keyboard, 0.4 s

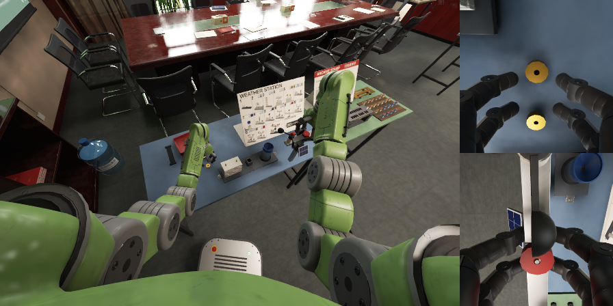R 341 535 457, 0 100 -1, -42 1 91, 16, tips 18 -15 145, 18 17 145, -18 17 145, -18 -16 145. L -139 772 469, 0 100 0, -91 0 -41, 38, tips 19 27 147, 18 -27 147, -18 -27 147, -18 27 147. Base. Camera 808, 0 83 56, 100 0 0

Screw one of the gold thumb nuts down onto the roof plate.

R> x15 L> f18 s1 q1 x23 thumb 0 -11 0 index 0 12 -1 middle 0 11 -1 ring 0 -11 -1
